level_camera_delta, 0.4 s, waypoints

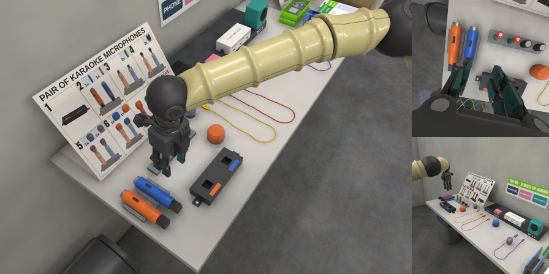R -86 653 438, -8 100 4, 63 2 78, 41. Base. Camera 815, 1 79 62, 100 -1 0

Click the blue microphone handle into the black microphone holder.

R459536480495492492500
